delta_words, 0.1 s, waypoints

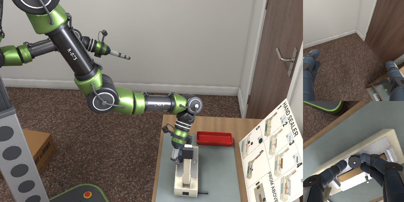R 84 922 851, 0 100 -1, 55 0 84, 25, tips 0 -22 145, 12 21 147, -12 21 146. L -198 709 1350, 52 57 63, 77 0 -63, 126, tips 0 75 145, 12 -74 147, -12 -74 147. Base. Camera 1010, -2 60 80, 100 3 0

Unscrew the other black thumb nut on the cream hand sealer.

R right 1 tipaway 0 close 9t500504500i500495500m500496500 L right 0 tipaway 0i500500500 B500500500
